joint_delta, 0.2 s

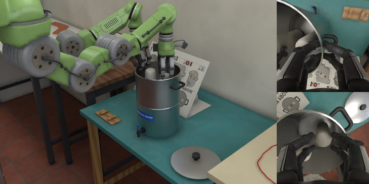R joints -18 50 37 20 129 136 -97, 656 -16 298, -1 0 -100, -45 -90 1, 38, tips 19 -27 147, 18 27 146, -18 27 147, -18 -27 147. L joints -4 22 63 29 133 144 55, 621 120 289, 4 -17 -99, -24 95 -17, 0, tips 18 5 145, 18 -6 146, -18 -6 146, -18 6 146. Torso joints 736. Base. Camera -88 -1033 886, 45 76 -47, 85 -53 -3

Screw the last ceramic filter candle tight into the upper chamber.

R500490548446522464245501t500499499i500500500m500500500r500500500 L500500502499500502498500t499471480i501545461m501546459r501458467 B500500500
